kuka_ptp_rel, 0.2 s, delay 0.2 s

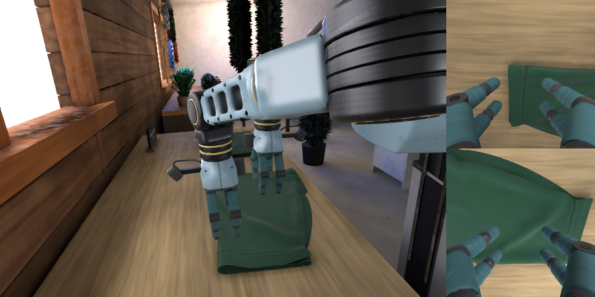R joints 88 11 -94 108 85 -87 -6, 347 45 118, 3 0 -100, -22 98 -1, 55, tips 19 -36 131, 19 36 131, -19 36 131, -19 -36 131. L joints 104 52 -113 112 -85 77 -19, 434 200 108, -3 -1 -100, 23 -97 0, 55, tips 19 36 131, 19 -36 131, -19 -36 131, -19 36 131. Torso joints 679. Base. Camera 359 672 412, 13 -94 -31, -99 -12 -6

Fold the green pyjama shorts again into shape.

R: PTP_REL {A1 -1.37, A2 -5.25, A3 -1.09, A4 -4.22, A5 -1.56, A6 0.74, A7 1.31}
R: GRIP(55.9)
L: PTP_REL {A1 -1.13, A2 -0.66, A3 -0.18, A4 -0.46, A5 -0.21, A6 -0.88, A7 -0.11}
L: GRIP(55.5)
